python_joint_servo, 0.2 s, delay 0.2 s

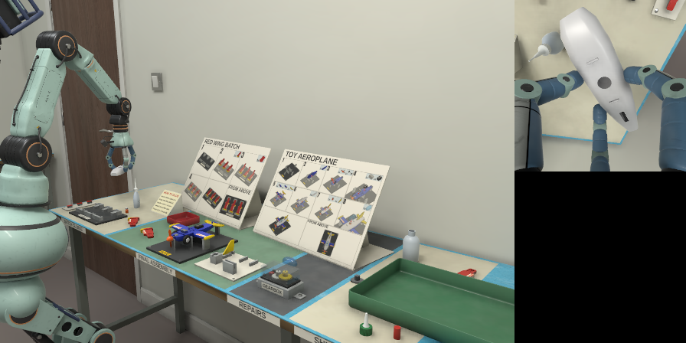R joints -15 9 118 -3 44 -54, 374 102 152, 0 0 -100, 32 95 0, 49, tips 0 -29 145, 33 18 146, -27 15 146. Torso joints 239. Base. Camera -578 -1564 518, 71 67 -21, 69 -73 -2
arm.servo_j([-0.260, 0.156, 2.058, -0.060, 0.770, -0.950])
arm.gripper.move(0.049)
arm.move_thumb(0.000, -0.029, 0.145)
arm.move_index(0.033, 0.018, 0.146)
arm.move_middle(-0.027, 0.015, 0.146)
torso.move(0.239)
base.move(0.000, 0.000, 0.000)

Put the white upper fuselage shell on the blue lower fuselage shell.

arm.servo_j([-0.259, 0.155, 2.057, -0.059, 0.772, -0.953])
arm.gripper.move(0.034)
arm.move_thumb(0.000, -0.028, 0.145)
arm.move_index(0.018, 0.014, 0.142)
arm.move_middle(-0.018, 0.015, 0.143)
base.move(-0.002, -0.008, 0.000)
